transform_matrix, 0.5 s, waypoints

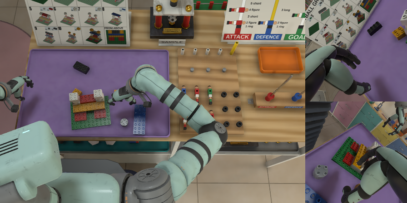R 396 -118 895, -9 0 -100, -6 100 1, 36, tips 13 6 95, 13 73 97, 5 36 62. L 431 249 923, 0 0 -100, -96 29 0, 43, tips 12 -11 104, 20 -67 105, 5 -67 105. Base. Camera 19 -237 1949, 35 0 -94, 1 -100 0
right matrix: -0.994 -0.059 -0.092 0.396 -0.060 0.998 0.005 -0.118 0.092 0.010 -0.996 0.895; gripper: 0.036; thumb: 0.013 0.006 0.095; index: 0.013 0.073 0.097; middle: 0.005 0.036 0.062
left matrix: -0.289 -0.957 0.001 0.431 -0.957 0.289 -0.001 0.249 0.001 -0.001 -1.000 0.923; gripper: 0.043; thumb: 0.012 -0.011 0.104; index: 0.020 -0.067 0.105; middle: 0.005 -0.067 0.105
base: 0.000 0.000 0.000

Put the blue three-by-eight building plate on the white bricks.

right matrix: -0.986 0.011 -0.164 0.366 0.009 1.000 0.013 -0.184 0.164 0.011 -0.986 0.850; gripper: 0.037; thumb: 0.013 0.005 0.095; index: 0.013 0.073 0.095; middle: 0.005 0.037 0.062
left gripper: 0.044; thumb: 0.013 -0.011 0.104; index: 0.019 -0.068 0.105
